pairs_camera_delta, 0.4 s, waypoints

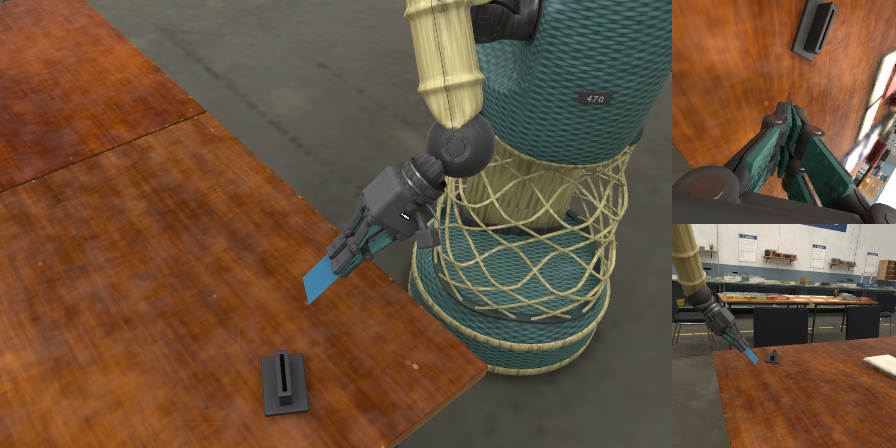R 9 47 871, -65 64 40, -73 -39 -56, 0. Camera 1486, 1 -71 -70

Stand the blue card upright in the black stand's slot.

position x=-47 y=+34 z=-82 rotation rx=+6.1 ry=+20.6 rz=-18.4 grip=-1
